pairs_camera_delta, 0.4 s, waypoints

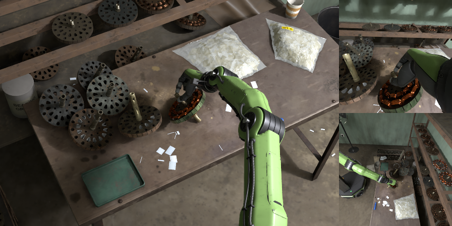R 32 -60 1697, -49 61 63, -17 -77 61, 11, tips 15 28 124, 15 65 126, 6 43 74, -10 40 66. Camera 1447, 3 -58 -82

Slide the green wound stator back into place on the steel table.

position x=-3 y=+3 z=+2 rotation rx=+0.8 ry=-0.3 rz=+0.2 grip=-9 thumb thumb_x=+0 thumb_y=+7 thumb_z=-2 index index_x=+1 index_y=-9 index_z=-2 middle middle_x=+0 middle_y=+0 middle_z=-1 ring ring_x=+0 ring_y=+0 ring_z=-2
